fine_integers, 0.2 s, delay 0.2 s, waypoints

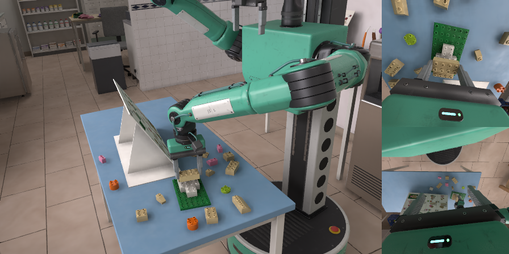R 260 -5 467, 0 0 -100, 0 100 0, 110. L 575 64 69, -1 0 -100, 93 -37 -1, 62. Base. Camera 1025 807 645, -48 -76 -43, -83 56 -6
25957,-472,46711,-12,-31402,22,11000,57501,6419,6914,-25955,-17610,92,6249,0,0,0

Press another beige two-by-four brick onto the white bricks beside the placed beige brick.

25980,-396,46705,-12,-31410,21,11000,57414,6189,5182,-25818,-17788,71,5250,3,-57,-3
